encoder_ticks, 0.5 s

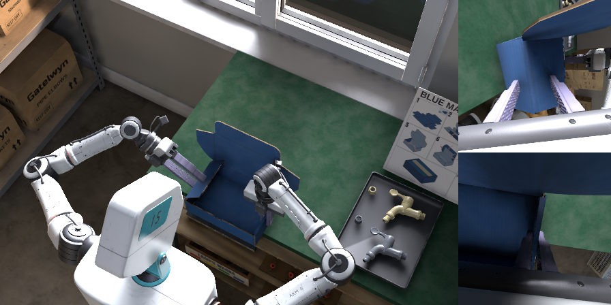R joints 98 34 -89 102 97 -95 68, 446 -127 780, 0 -1 -100, 1 -100 1, 9. L joints 60 61 -54 107 124 -65 35, 439 115 827, 2 -85 -53, 1 -53 85, 65. Torso joints 152. Base. Camera -314 -509 2549, 44 29 -85, 50 -86 -3
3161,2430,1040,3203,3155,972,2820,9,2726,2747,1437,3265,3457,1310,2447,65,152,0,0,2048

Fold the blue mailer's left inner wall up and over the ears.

3160,2431,1041,3206,3156,976,2814,5,2856,2673,1373,3276,3314,1208,2621,62,152,0,0,2048
